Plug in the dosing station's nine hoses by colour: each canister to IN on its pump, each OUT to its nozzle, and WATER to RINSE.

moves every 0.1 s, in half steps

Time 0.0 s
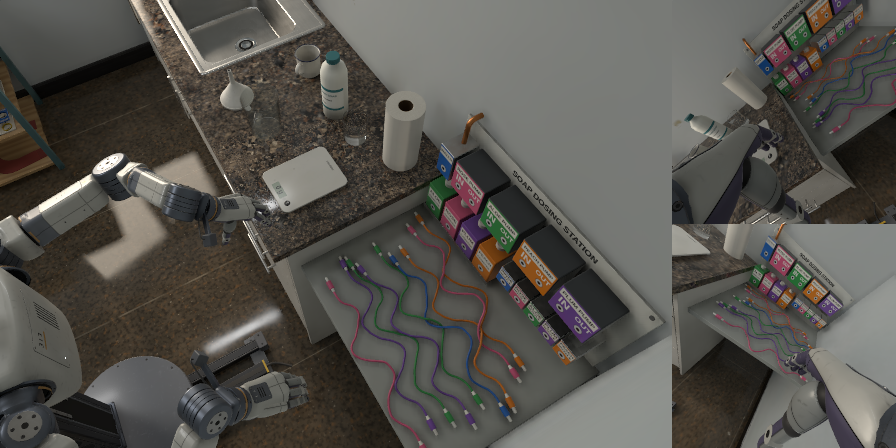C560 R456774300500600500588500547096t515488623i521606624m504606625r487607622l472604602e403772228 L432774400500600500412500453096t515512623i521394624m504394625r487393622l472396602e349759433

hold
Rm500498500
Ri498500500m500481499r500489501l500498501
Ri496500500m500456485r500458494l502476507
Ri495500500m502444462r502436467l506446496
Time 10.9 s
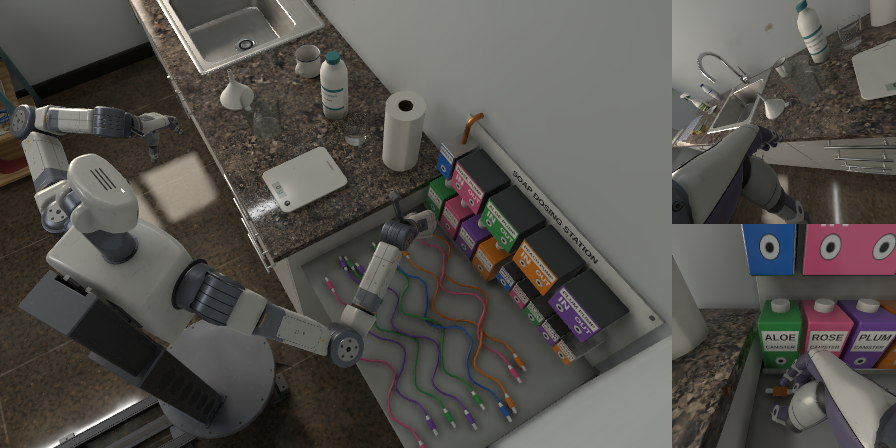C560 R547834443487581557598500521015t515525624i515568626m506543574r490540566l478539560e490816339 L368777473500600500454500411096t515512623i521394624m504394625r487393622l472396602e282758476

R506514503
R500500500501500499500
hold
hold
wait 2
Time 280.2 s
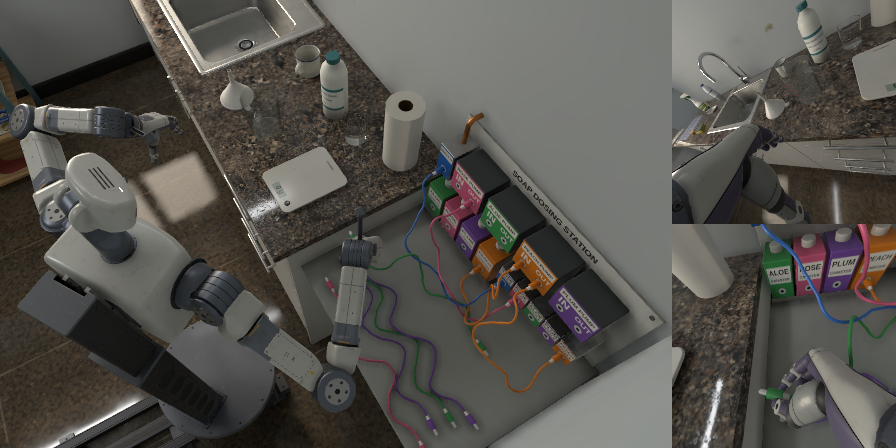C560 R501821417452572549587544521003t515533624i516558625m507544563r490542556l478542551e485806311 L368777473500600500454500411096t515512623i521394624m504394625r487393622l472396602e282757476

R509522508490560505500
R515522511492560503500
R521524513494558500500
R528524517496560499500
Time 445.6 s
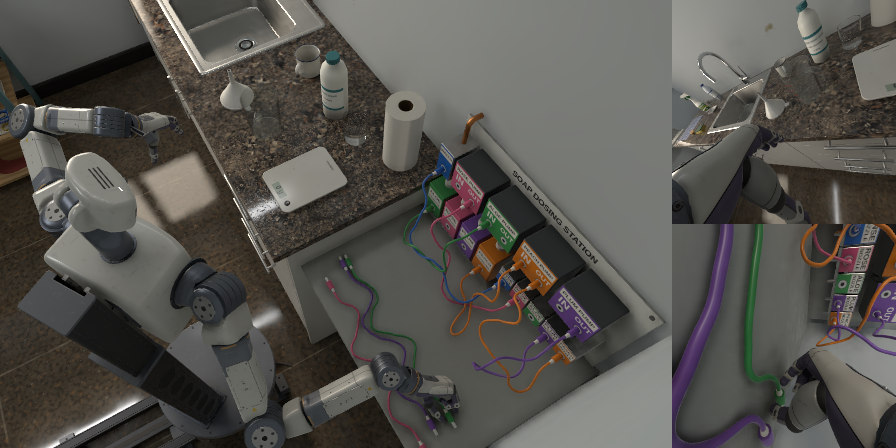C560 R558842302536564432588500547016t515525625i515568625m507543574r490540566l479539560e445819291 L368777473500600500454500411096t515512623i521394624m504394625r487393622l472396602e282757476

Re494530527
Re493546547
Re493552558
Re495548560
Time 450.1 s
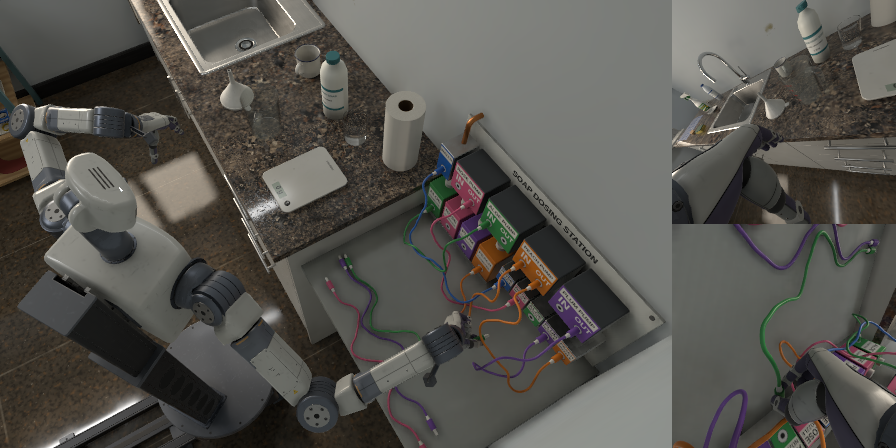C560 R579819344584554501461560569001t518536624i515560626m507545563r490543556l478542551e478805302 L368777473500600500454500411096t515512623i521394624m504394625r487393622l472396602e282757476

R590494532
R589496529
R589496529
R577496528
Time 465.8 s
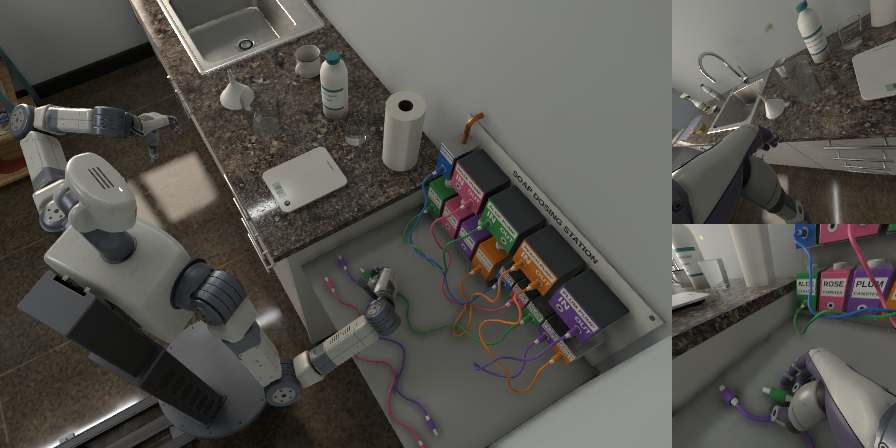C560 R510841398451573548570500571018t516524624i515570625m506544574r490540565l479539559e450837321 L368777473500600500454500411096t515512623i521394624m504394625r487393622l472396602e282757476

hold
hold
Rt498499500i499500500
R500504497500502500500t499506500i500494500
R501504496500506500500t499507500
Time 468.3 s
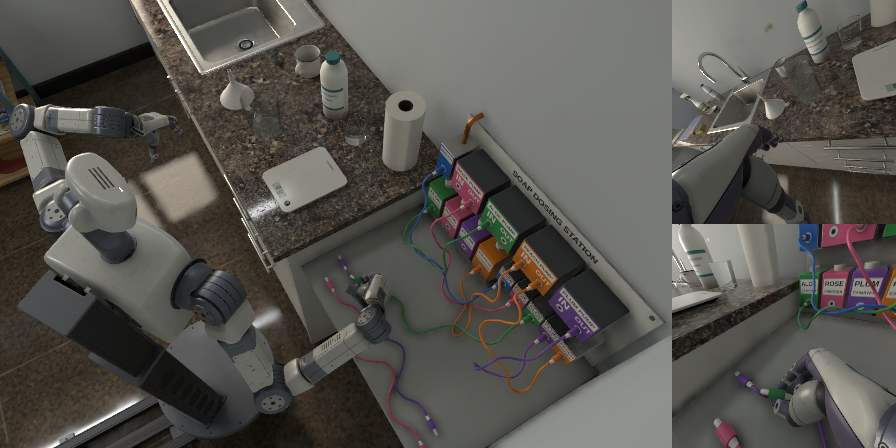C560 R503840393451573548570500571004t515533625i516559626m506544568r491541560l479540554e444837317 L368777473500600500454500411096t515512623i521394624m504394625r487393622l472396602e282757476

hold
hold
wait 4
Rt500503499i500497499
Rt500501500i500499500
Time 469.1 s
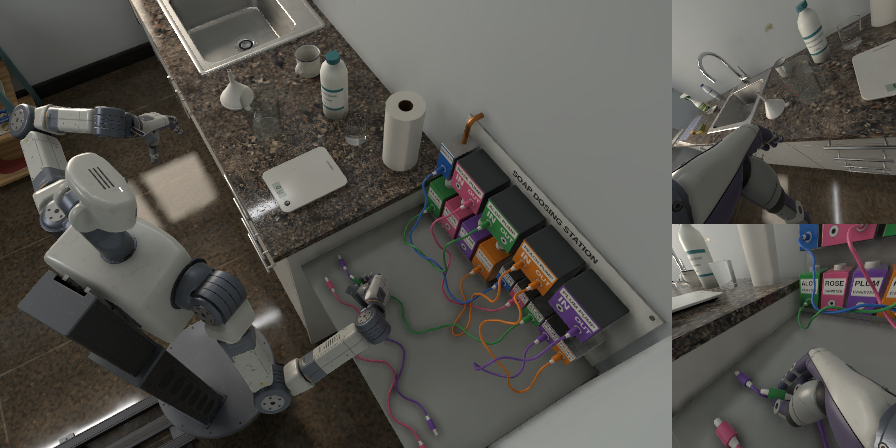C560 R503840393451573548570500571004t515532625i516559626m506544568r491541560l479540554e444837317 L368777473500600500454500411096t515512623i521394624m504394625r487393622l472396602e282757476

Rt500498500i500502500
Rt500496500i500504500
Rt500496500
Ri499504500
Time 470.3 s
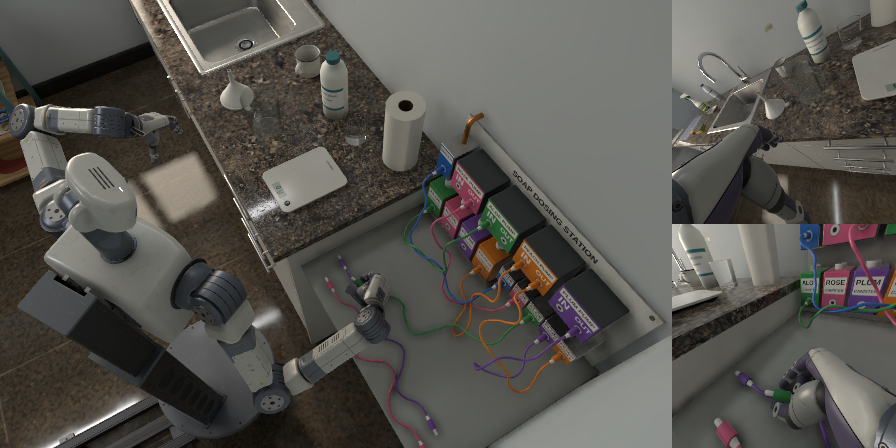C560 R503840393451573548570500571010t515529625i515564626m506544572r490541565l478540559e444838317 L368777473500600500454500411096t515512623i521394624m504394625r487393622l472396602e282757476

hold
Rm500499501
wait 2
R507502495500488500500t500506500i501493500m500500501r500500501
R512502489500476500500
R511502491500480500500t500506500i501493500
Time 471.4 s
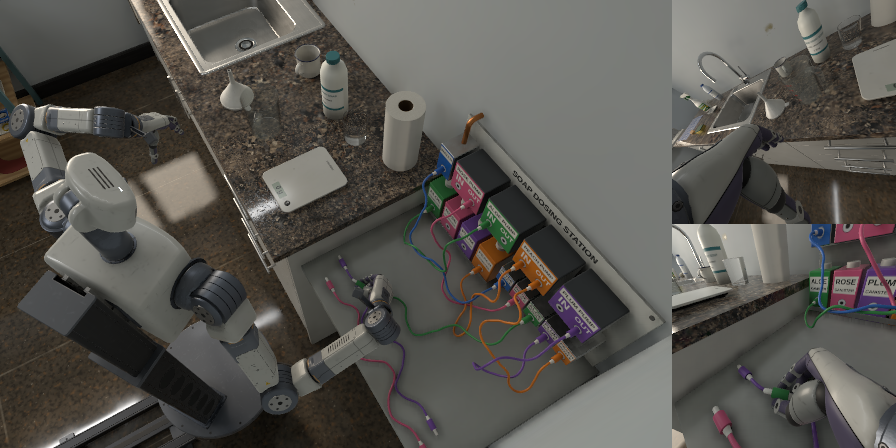C560 R504841391446573542561500579003t515533625i517558626m507544573r490540565l479539558e449836316 L368777473500600500454500411096t515512623i521394624m504394625r487393622l472396602e282757476

Rt502523492m500500497r500500497
Ri501477490m500500497r500500497l501501498
R500494500m500500497l501501498
R503470500500502500500m500500497r500500497l501501498
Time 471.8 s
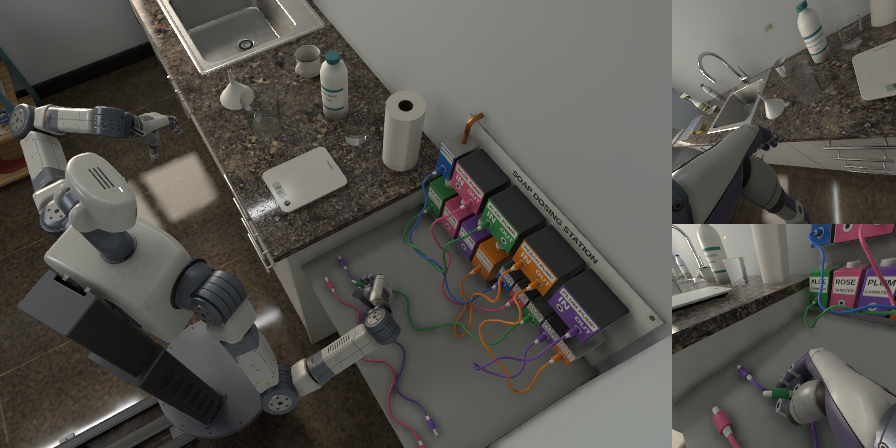C560 R504841391446573542561500579001t512535624i518558626m507544569r490540562l479540556e449835316 L368777473500600500454500411096t515512623i521394624m504394625r487393622l472396602e282757476

R507442501499510501500m500500497l500500498
R523430504499528504500
R540432506496546507500m500500497r500501497l500500498
R553434504496556510500
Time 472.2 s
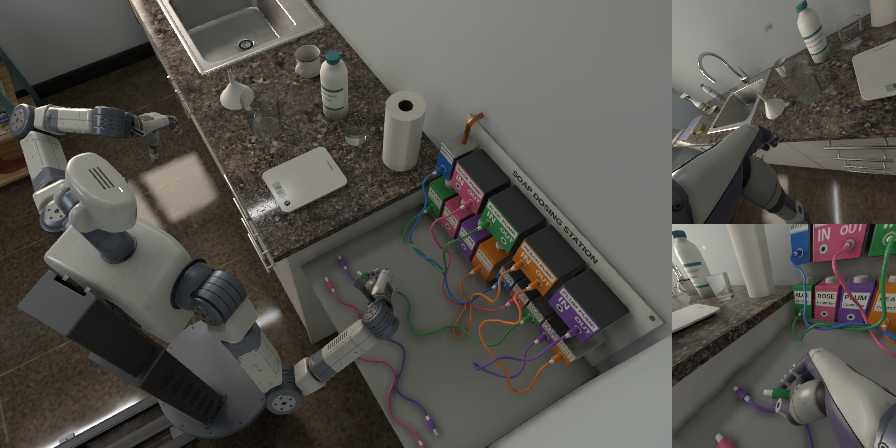C560 R509828392452572550575503567002t513534625i516558626m507544566r490540559l479540553e453834316 L368777473500600500454500411096t515512623i521394624m504394625r487393622l472396602e282757476

R559436499496558510500e526496516
R566436495498560509500m500501498r499501499l500501499
R567438491496560507500
R569440486496558510500
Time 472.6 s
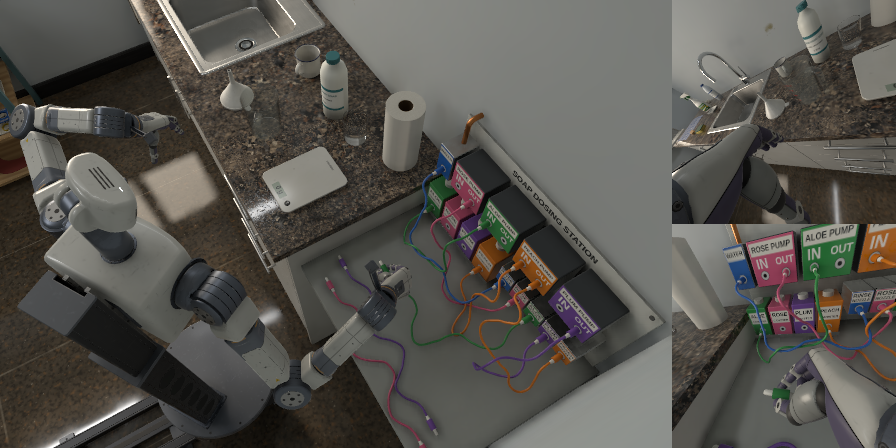C560 R523815392472571564595510531002t513534625i516558626m507545563r490541557l479541552e459832319 L368777473500600500454500411096t515512623i521394624m504394625r487393622l472396602e282757476

R574438483496560510500r500501499l500501499
R580440480496560510500
R581442478498558509500
R582442477498558509500
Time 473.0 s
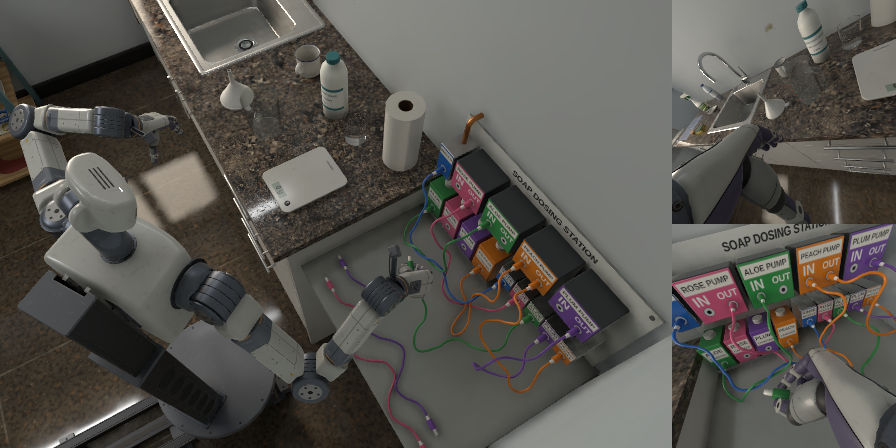C560 R540803388495571570598517490002t513534625i516558626m507545563r490542556l478542551e472826322 L368777473500600500454500411096t515512623i521394624m504394625r487393622l472396602e282757476

R582446480496558510500
R586448485498560511500
R587454492498560511500
R589460502498560511500
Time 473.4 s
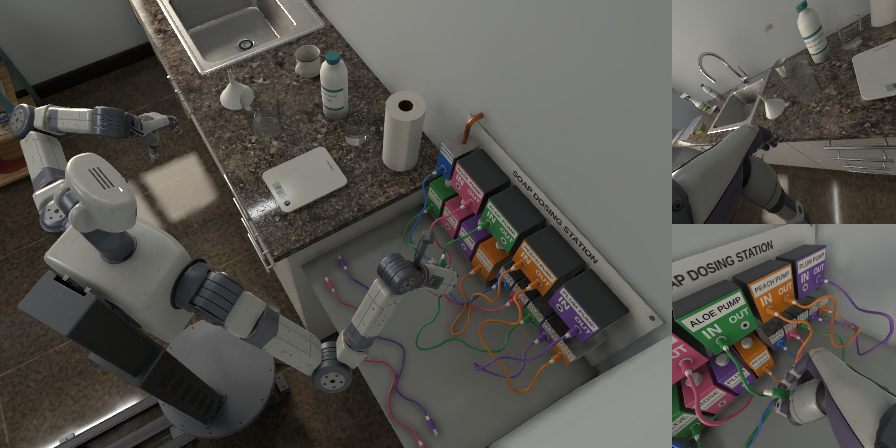C560 R558792384518573566584524451002t513534625i516558626m507545563r490542556l478542551e487813326 L368777473500600500454500411096t515512623i521394624m504394625r487393622l472396602e282757476

R590468511498558511500
R585478522498556511500
R578488532498552511500
R576494538498540509500
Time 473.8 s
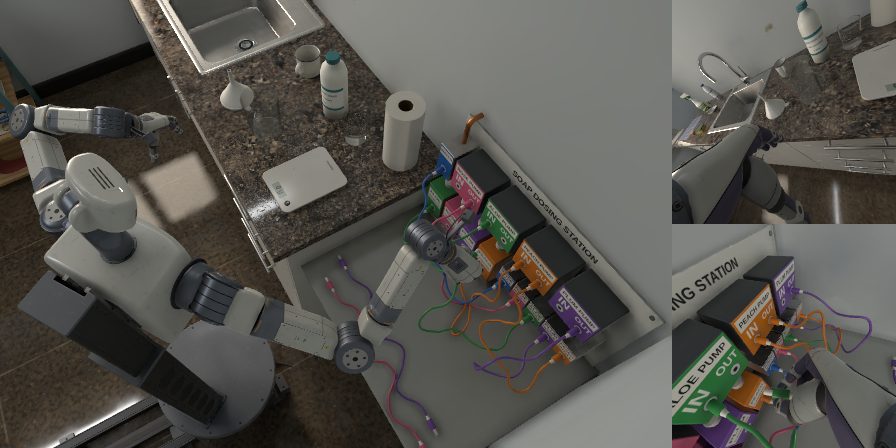C560 R576788387535576554556529423002t513534625i516558626m507545563r490542556l478542551e499797335 L368777473500600500454500411096t515512623i521394624m504394625r487393622l472396602e282757476

R569498540499524504500
R546500530499510501500
hold
hold
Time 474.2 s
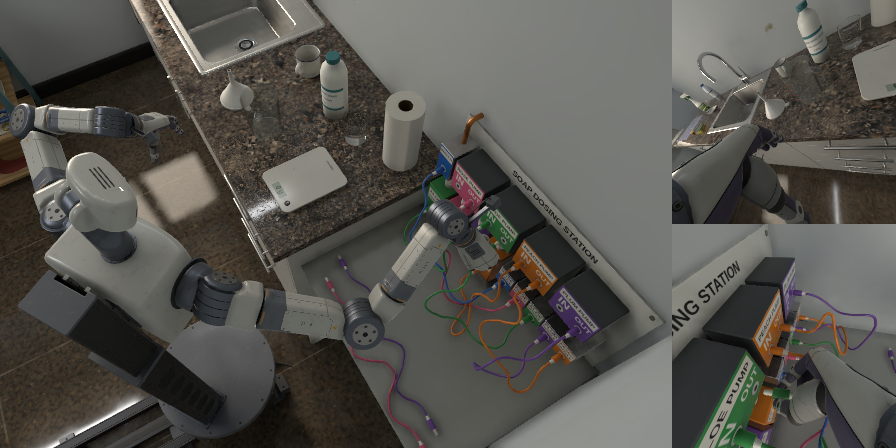C560 R586787392539578549546530416002t513534625i516558626m507545563r490542556l478542551e504790345 L368777473500600500454500411096t515512623i521394624m504394625r487393622l472396602e282757476

hold
hold
R500500503
hold
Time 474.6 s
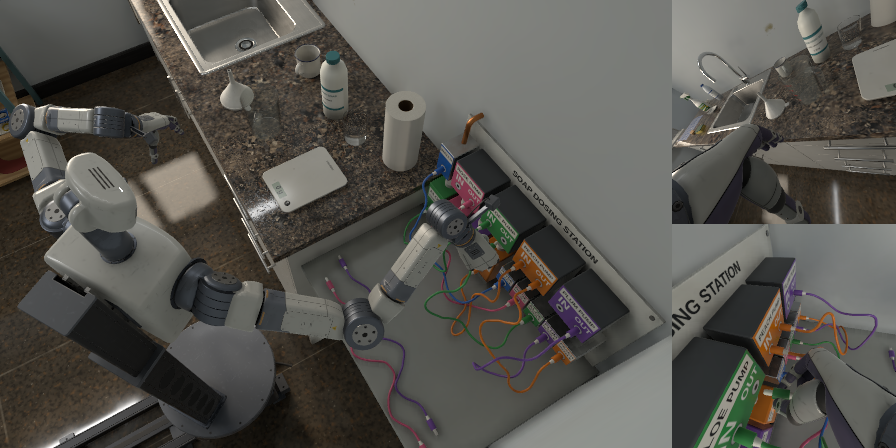C560 R586787392539578549547529417002t513534625i516558626m507545563r490542556l478542551e503790345 L368777473500600500454500411096t515512623i521394624m504394625r487393622l472396602e282757476

hold
hold
R503500503499508504500
R507502507495516509500
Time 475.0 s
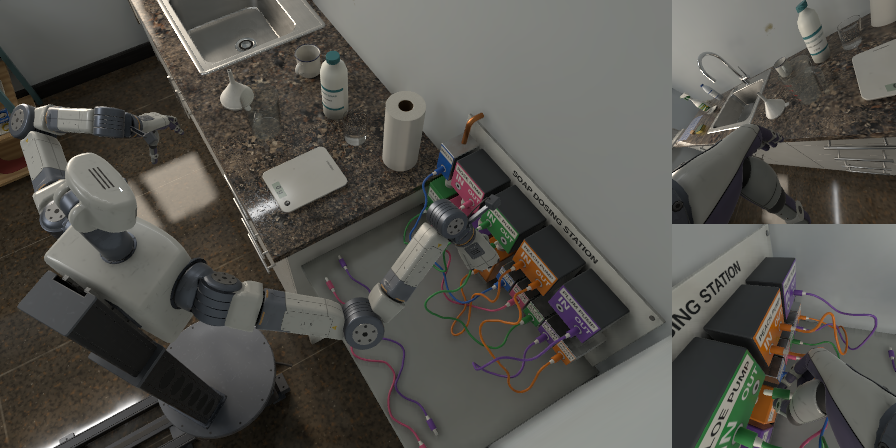C560 R586787392539578549545530416002t513534625i516558626m507545563r490542556l478542551e504790346 L368777473500600500454500411096t515512623i521394624m504394625r487393622l472396602e282757476

R510500509493520510500
R509500508493520510500
hold
R501500501
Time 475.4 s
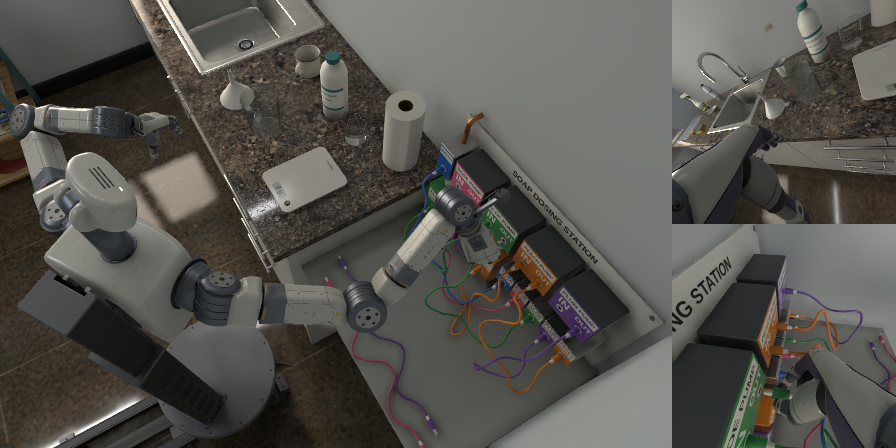C560 R588788394540582541533529410002t513534625i516558626m507545563r490542556l478542551e505786354 L368777473500600500454500411096t515512623i521394624m504394625r487393622l472396602e282757476

hold
hold
hold
hold
hold
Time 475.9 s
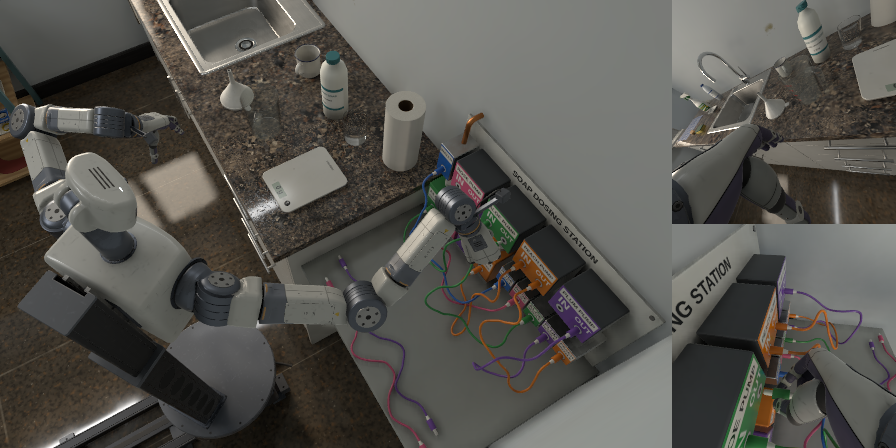C560 R588788394540582541533529410002t513534625i516558626m507545563r490542556l478542551e505786354 L368777473500600500454500411096t515512623i521394624m504394625r487393622l472396602e282757476

R501498501499502501500
R503498503
R504500504499502501500
R507500504
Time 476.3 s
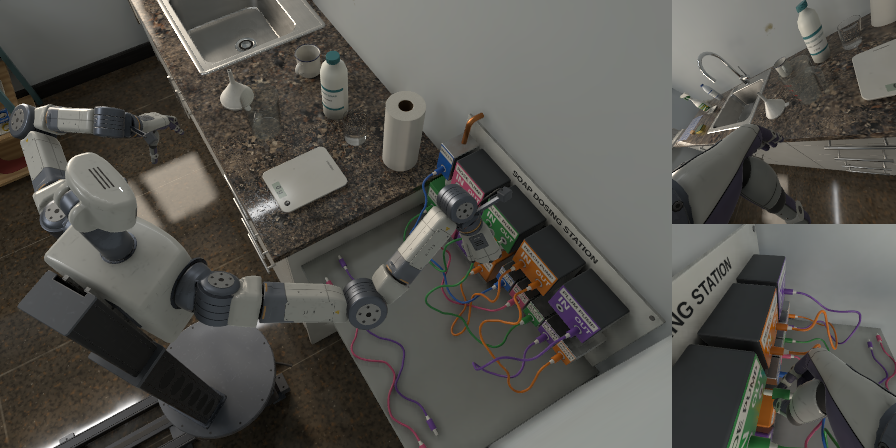C560 R589787394539583540531529409002t513534625i516558626m507545563r490542556l478542551e505785355 L368777473500600500454500411096t515512623i521394624m504394625r487393622l472396602e282757476

R509500505
R509500505
hold
hold
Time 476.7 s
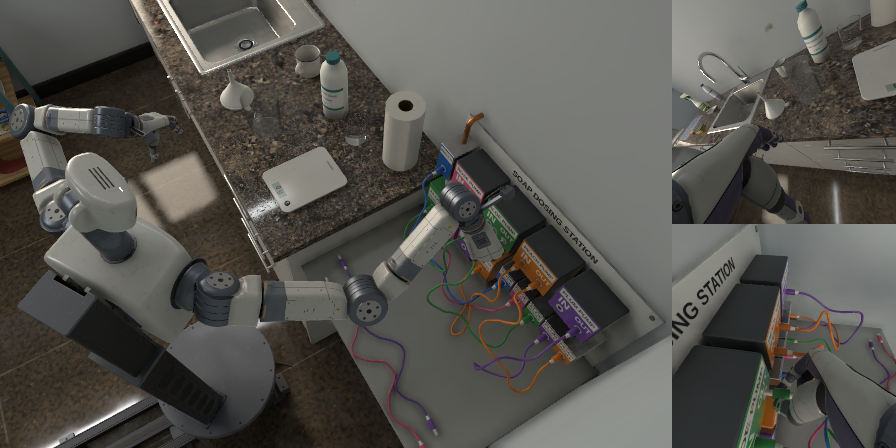C560 R590787395539583540531529409002t513534625i516558626m507545563r490542556l478542551e505784357 L368777473500600500454500411096t515512623i521394624m504394625r487393622l472396602e282757476

R501500501
hold
hold
hold
hold
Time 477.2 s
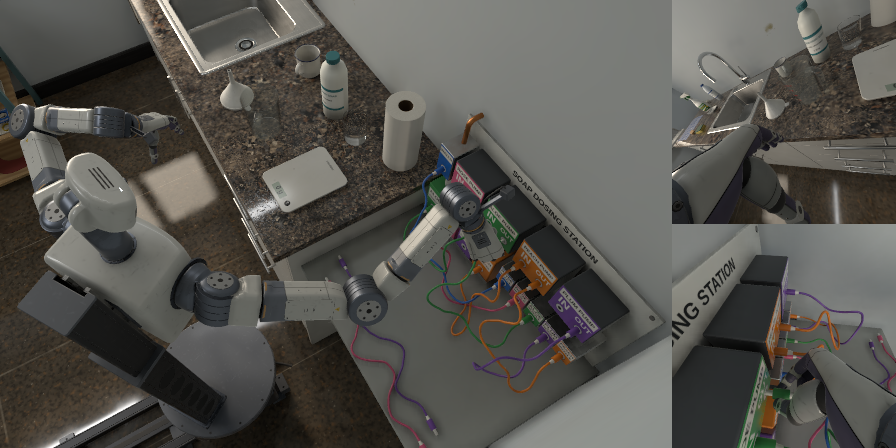C560 R590787395540583540531529409002t513534625i516558626m507545563r490542556l478542551e505784357 L368777473500600500454500411096t515512623i521394624m504394625r487393622l472396602e282757476

R504500504t505525490i504474488r500501500
R506498508t506528489i505472487
R508498515t506528488i505471486
R508498521
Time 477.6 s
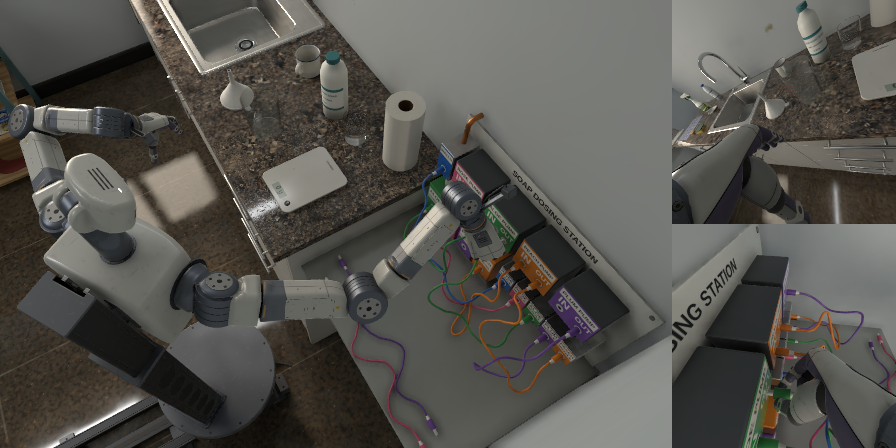C560 R591787395539583539531529409001t511536624i516559626m507545563r490543556l478542551e505783359 L367777472500600500454500411096t515512623i521394624m504394625r487393622l472396602e282757476

R508500521
R511502518
Rt508524490
hold
hold
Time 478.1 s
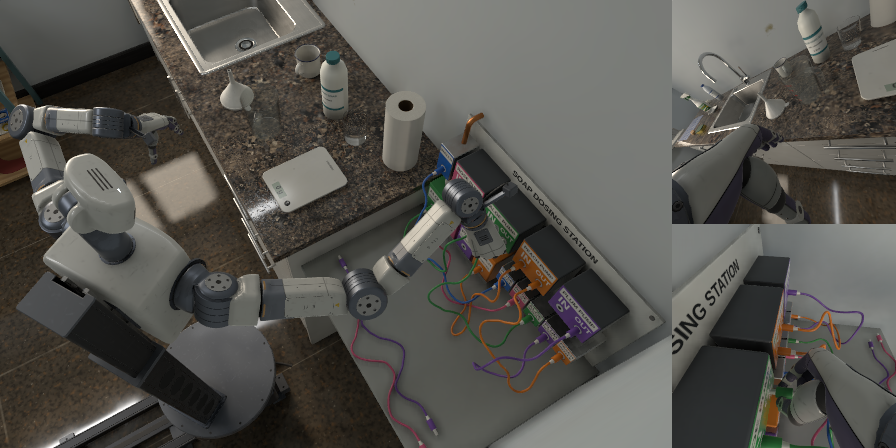C560 R591787396539583539530528409000t510538623i515561627m507545563r490543556l478542551e506782360 L367777472500600500454500411096t515512623i521394624m504394625r487393622l472396602e282757476

R505506512
R502508510
R500508508
hold
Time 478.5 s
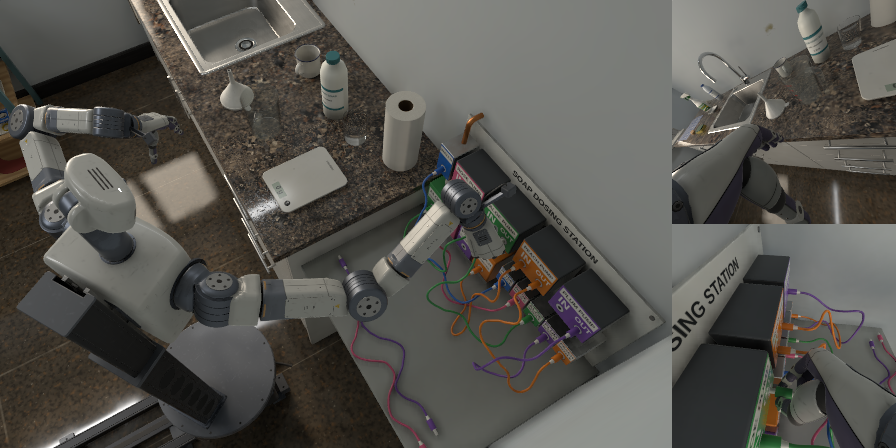C560 R591787396540583539531528409000t511537623i515561627m507545563r490543556l478542551e505783360 L367777472500600500454500411096t515512623i521394624m504394625r487393622l472396602e282757476

R505506510
R506504511
R508504512t509524491
R511504512
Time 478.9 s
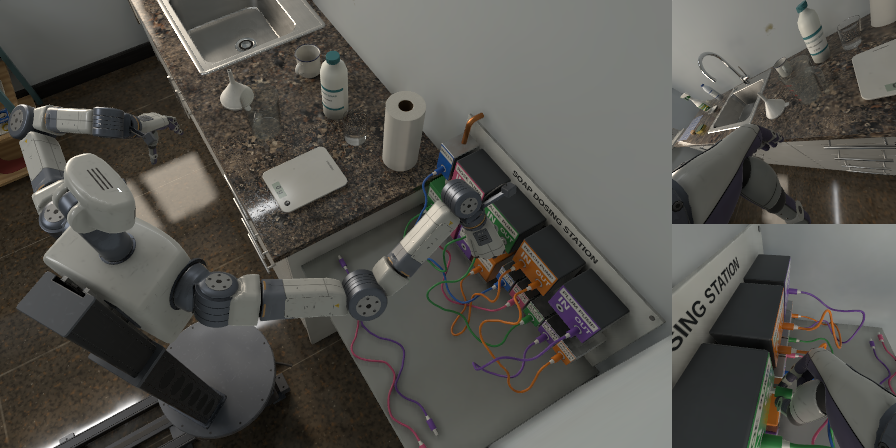C560 R591788397540583539531528409001t512537624i515560627m507545563r490543556l478542551e505782360 L367777472500600500454500411096t515512623i521394624m504394625r487393622l472396602e282757476

hold
hold
hold
hold
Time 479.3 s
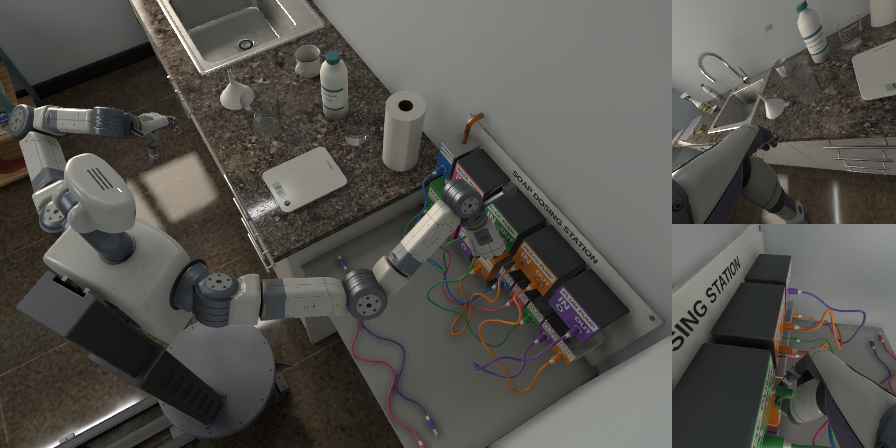C560 R591788397539583539531528409001t512537624i515560627m507545563r490543556l478542551e505782360 L367777472500600500454500411096t515512623i521394624m504394625r487393622l472396602e282757476

hold
hold
hold
hold
R504504501t506517494i504477491
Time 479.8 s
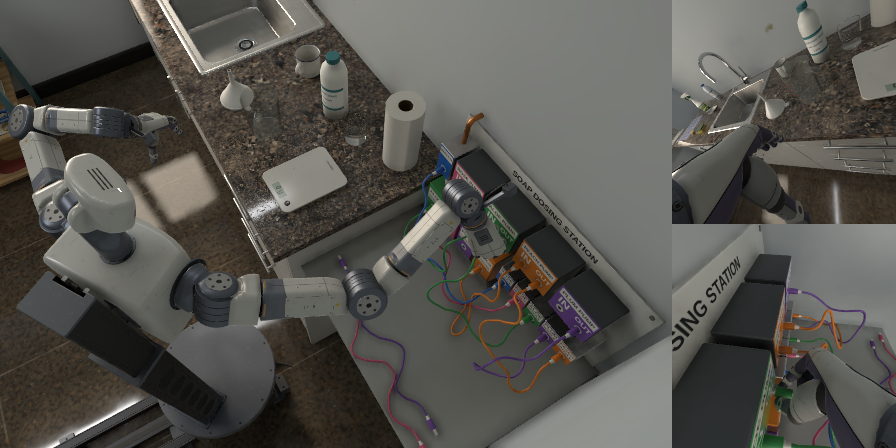C560 R591788397539583539531528409001t512537624i515560627m507545563r490543556l478542551e505782360 L367777472500600500454500411096t515512623i521394624m504394625r487393622l472396602e282757476

R503502494t502505498i501493498
R503502494t500499500i500501500
Rt500497500i500504500
R495504493503496497500t500496500i499506500m500500501
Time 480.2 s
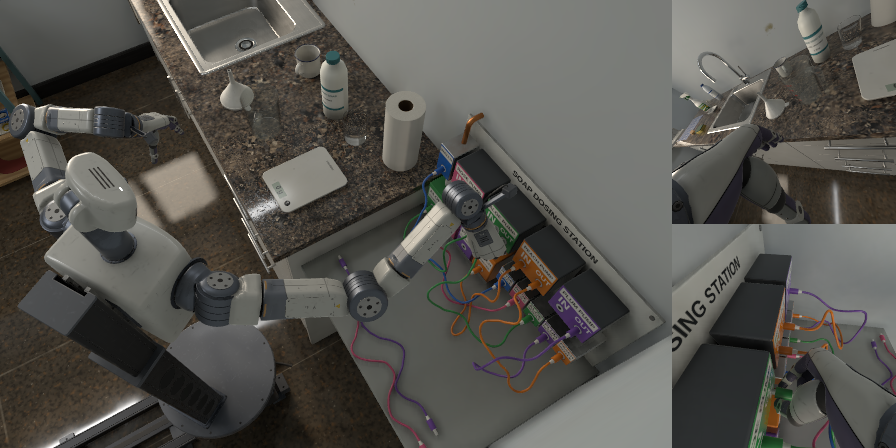C560 R592788396539583540531529409004t511534624i515562627m507545563r490543556l478542551e506783359 L368777473500600500454500411096t515512623i521394624m504394625r487393622l472396602e282757476

R488502489504490493500t502493500i499506499m500500502r500498504l500499501e499520456
R482502487504486493500t503495500i500503499m500499507r500499504l501498505
R481502488504486493500t503498500i500500499m500499505r500498507l500498504
R480502490505486494500i500498500m500497505l501498506
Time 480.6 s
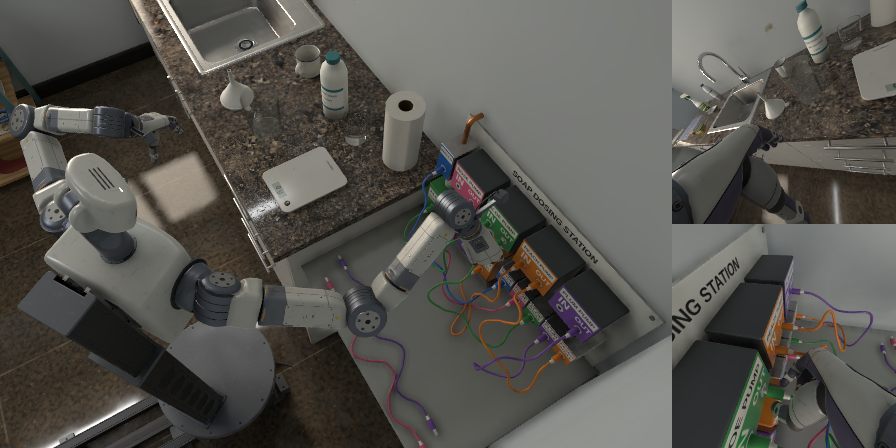C560 R589788394540580545540529413012t514528624i515567626m507544568r490541561l479540554e505787350 L368777473500600500454500411096t515512623i521394624m504394625r487393622l472396602e282757476

R481502491505486494500i500498500m500498504r500499505l500499504
R488500492r500500502l501500504
R496500496501496499500r500500502l500500502
R500500500m499501501
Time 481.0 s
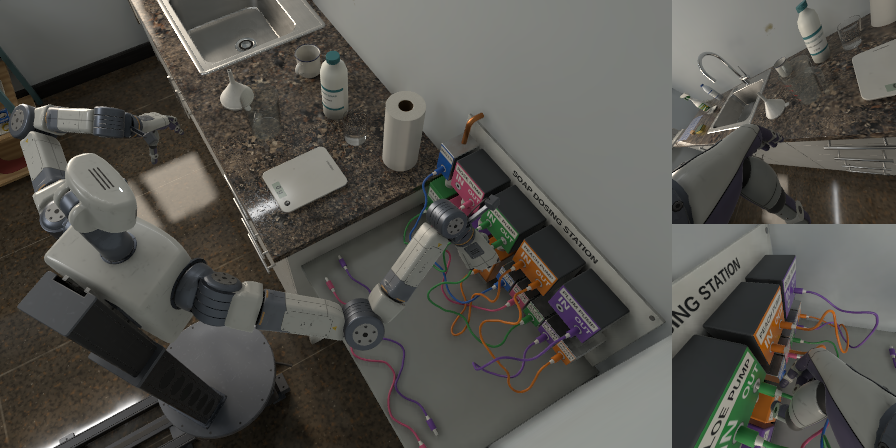C560 R586788393540577550546530416009t515529624i515565626m507542572r490540565l479539559e504790344 L368777473500600500454500411096t515512623i521394624m504394625r487393622l472396602e282757476

Rm499501501
hold
Rm500501501
Rm500501501
Rt500504500i500494500m500501502
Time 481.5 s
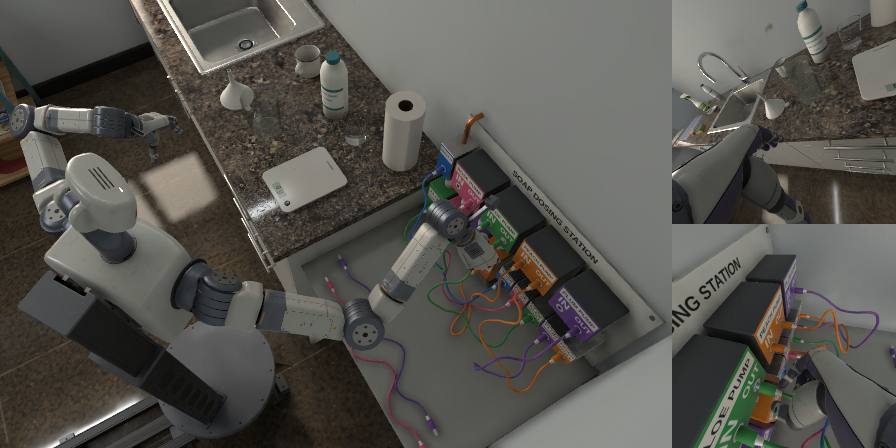C560 R586788393539577550546530417010t515529624i515565626m506543573r490540566l478539559e504790344 L368777473500600500454500411096t515512623i521394624m504394625r487393622l472396602e282757476

R500502500
Rt500504500i501494500
R500502500499498499500t500504500i501493500
Rt500504500i501494500
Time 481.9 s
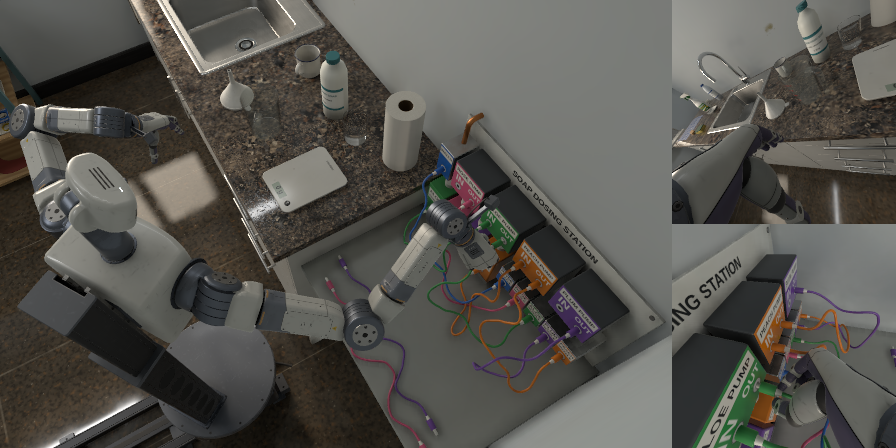C560 R586789393539578549547529417001t515534624i516558626m506543574r490540566l478539559e503790344 L368777473500600500454500411096t515512623i521394624m504394625r487393622l472396602e282757476

R500500500500500500500t500504500i501493499
Rt500504500i500498499
Rt500502500i500495499
Rt501507498i502489497m500500498r500500499l500500499
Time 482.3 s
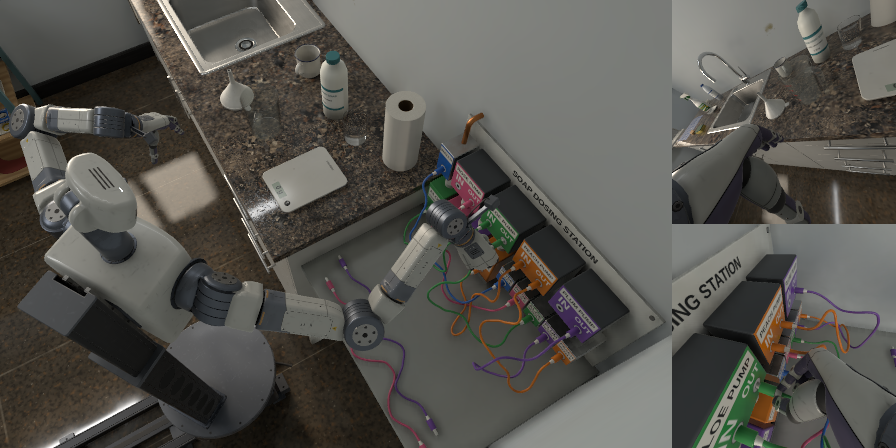C560 R586789393539577550547530417000t515536625i516556626m506543574r490540566l478539559e503790344 L368777473500600500454500411096t515512623i521394624m504394625r487393622l472396602e282757476

R501500501t501513495i503483494m500500497r500500497l501500497
R504500504t502516494i504480492m500500497
R508498509t502517494m500500497r500500497l501501497
R511498512t502518494i504480492m500500497r500500497l501501497
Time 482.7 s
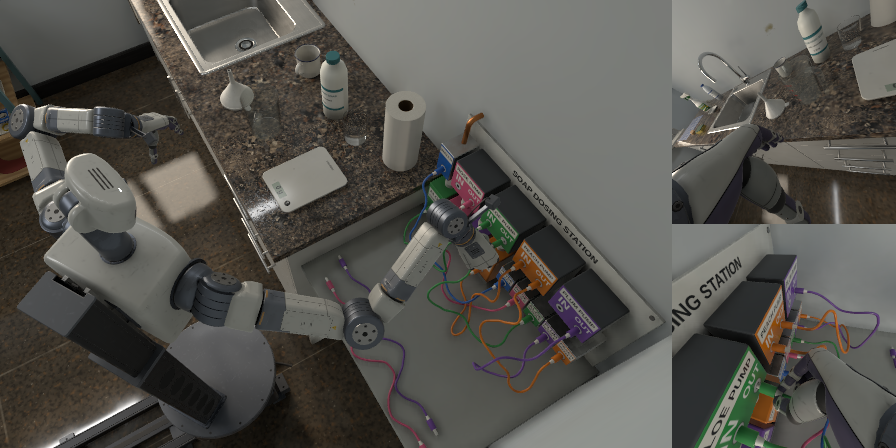C560 R586789393539578549546529416000t514537624i516554626m506543571r490540562l479539556e504790345 L367777472500600500454500411096t515512623i521394624m504394625r487393622l472396602e282757476

R515498516m500500497
R518500519m500500497r500500497l500500498
R518502519t503516494m500500497r500500497l500500498
R520502520
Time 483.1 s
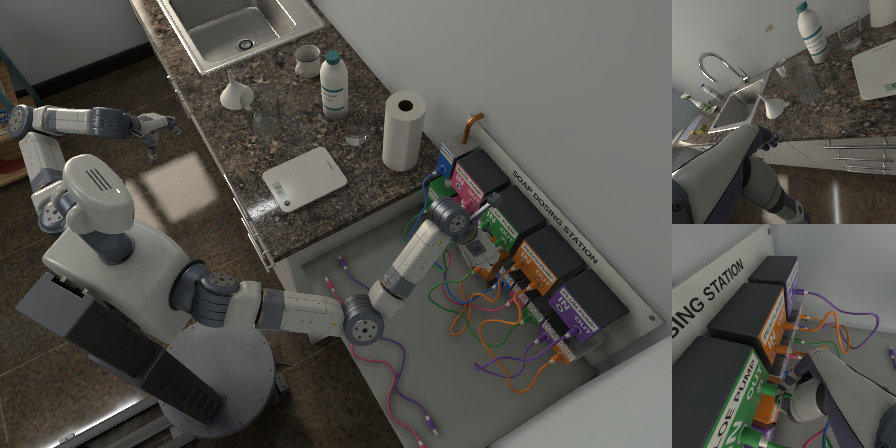C560 R587788394539578549546529416000t513539624i516556627m506544567r490540559l479540553e504789347 L367777472500600500454500411096t515512623i521394624m504394625r487393622l472396602e282757476

R521504524i504477491m500500497r500501498l500501498
hold
R514502520
Rm500501498r499501499l500501499
